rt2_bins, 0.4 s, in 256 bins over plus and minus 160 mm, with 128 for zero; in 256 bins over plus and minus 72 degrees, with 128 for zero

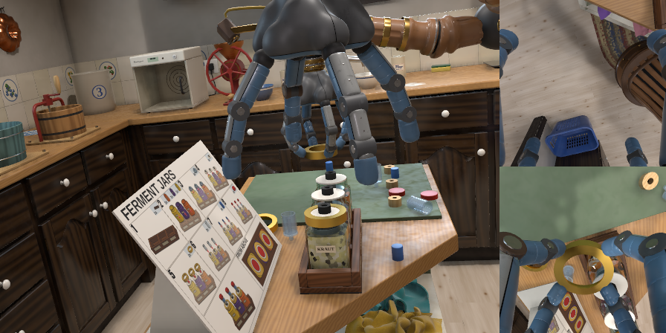R 508 -380 193, 0 0 -100, -1 100 0, 71, tips 0 -43 179, 45 1 179, 0 48 179, -46 1 178. L 711 192 345, 0 0 -100, 0 -100 0, 195, tips 0 110 179, 110 0 179, 0 -110 179, -110 0 179. Base. Camera 912 736 491, -19 -94 -26, -96 24 -14

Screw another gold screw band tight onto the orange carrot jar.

0 137 184 125 128 128 179 181 128 128 128 128 127 128 128 128 128 128 127 128 128 128 128 128 128 128 0 128 128 128 128 128 128 128 128 128 128 128 128 128 128 128
